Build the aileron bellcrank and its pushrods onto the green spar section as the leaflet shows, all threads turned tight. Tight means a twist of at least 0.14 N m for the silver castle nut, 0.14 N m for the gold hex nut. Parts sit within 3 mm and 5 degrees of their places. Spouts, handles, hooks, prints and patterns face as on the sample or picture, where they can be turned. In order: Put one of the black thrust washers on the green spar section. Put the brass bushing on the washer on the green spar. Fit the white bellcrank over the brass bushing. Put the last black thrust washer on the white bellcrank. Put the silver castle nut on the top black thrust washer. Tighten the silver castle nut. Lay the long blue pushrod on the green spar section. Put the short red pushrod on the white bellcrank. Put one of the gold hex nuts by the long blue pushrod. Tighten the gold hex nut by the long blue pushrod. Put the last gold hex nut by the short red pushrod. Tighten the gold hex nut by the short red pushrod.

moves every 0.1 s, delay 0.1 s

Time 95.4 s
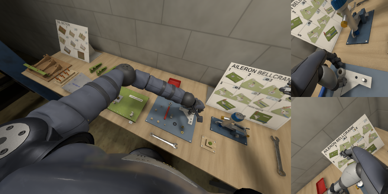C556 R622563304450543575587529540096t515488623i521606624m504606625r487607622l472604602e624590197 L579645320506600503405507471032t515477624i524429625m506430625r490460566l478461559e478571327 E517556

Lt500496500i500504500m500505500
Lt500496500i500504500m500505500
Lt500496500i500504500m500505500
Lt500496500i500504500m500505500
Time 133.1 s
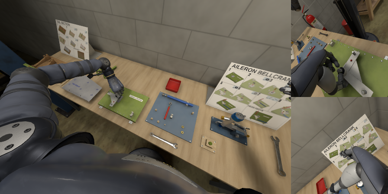C556 R622563304450543575587529540096t515488623i521606624m504606625r487607622l472604602e624590197 L450640349499600500425500566009t518470606i517435608m506457574r490459565l479460559e389564308 E517556

L499500500500445500500l500501501
L500500500501448499500
L500499500501456499500
L500500499501463500500
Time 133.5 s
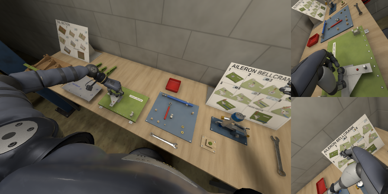C556 R622563304450543575587529540096t515488623i521606624m504606625r487607622l472604602e624590197 L450640349499600499400499494009t518470606i517435608m506457574r490460566l479461560e378560296 E517556

L500500500501467500500
L500499500500470499500
L500499499500472499500
L500500499500473500500
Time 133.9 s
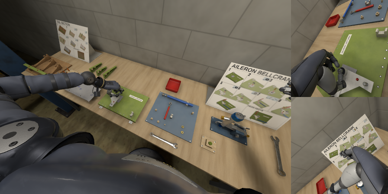C556 R622563304450543575587529540096t515488623i521606624m504606625r487607622l472604602e624590197 L450640349500600500414500449009t518470606i517435608m506457574r490460566l479461560e375557290 E517556

L500500500500473500500
L499500500500471500500
L499500500500469500500
L499500500500468500500
